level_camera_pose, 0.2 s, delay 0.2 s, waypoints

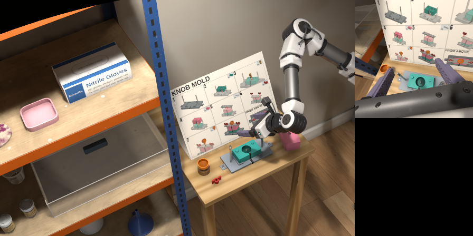R 128 1416 1204, -61 60 52, 66 1 75, 92. Base. Camera 1611, -7 75 66, 100 9 0
R532854551439560552566501575092 B500500500

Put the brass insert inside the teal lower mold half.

R539842568428562530539501592038
